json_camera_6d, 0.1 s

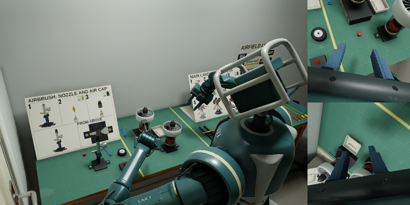R 204 17 1342, -46 62 63, 81 58 3, 40. L -29 199 1151, -2 25 97, 100 8 0, 52. Base. Camera 885, 7 -86 -51
{"right": {"position": [0.204, 0.017, 1.342], "rotation": [0.351, -0.524, 0.776, 0.813, 0.582, 0.025], "gripper": 0.040}, "left": {"position": [-0.029, 0.199, 1.151], "rotation": [0.078, -0.966, 0.248, 0.997, 0.079, -0.005], "gripper": 0.052}, "base": [0.000, 0.000, 0.000]}

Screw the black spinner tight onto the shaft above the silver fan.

{"right": {"position": [0.212, 0.012, 1.353], "rotation": [0.355, -0.535, 0.767, 0.794, 0.605, 0.055], "gripper": 0.040}, "left": {"position": [-0.029, 0.199, 1.151], "rotation": [0.077, -0.965, 0.249, 0.997, 0.079, -0.004], "gripper": 0.052}, "base": [0.000, 0.000, 0.000]}
